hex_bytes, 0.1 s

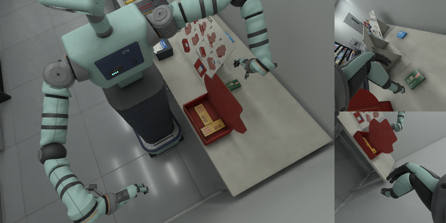R -186 728 -19, 23 97 -7, 86 -17 47, 26, tips 13 20 104, 17 59 106, 3 59 105. L 298 830 561, 0 100 1, 39 1 -92, 72, tips 13 3 104, 18 -81 105, 4 -82 105. Base. Camera 1859, -10 92 39, 99 11 0

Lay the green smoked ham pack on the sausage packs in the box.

800800800800800800ACC8008008008008008008008008008167C990380C7FB7E71A6800800800800800800800800800800800800
